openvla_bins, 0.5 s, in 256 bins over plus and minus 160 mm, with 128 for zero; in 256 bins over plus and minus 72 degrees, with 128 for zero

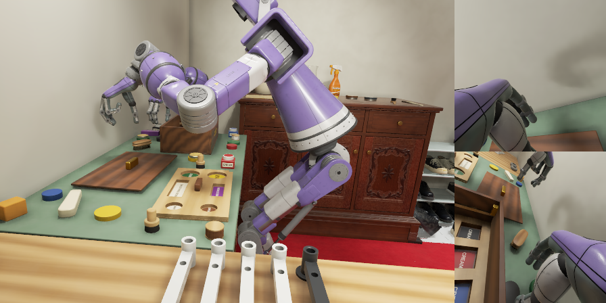R -277 -134 1267, -3 96 27, -57 20 -80, 52, tips 15 14 124, 23 81 125, 6 80 125, -10 40 66. L -342 -98 951, -2 96 29, 96 -6 27, 53, tips 15 5 124, 21 -62 126, 4 -63 125, -10 -41 66. Base. Camera 1072, 4 -96 -27

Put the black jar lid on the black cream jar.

127 149 135 128 128 128 142 128 128 128 128 128 128 128 128 128 128 128 128 128 128 128 128 128 128 140 128 128 128 128 128 128 128 128 128 128 128 128 128 128 128
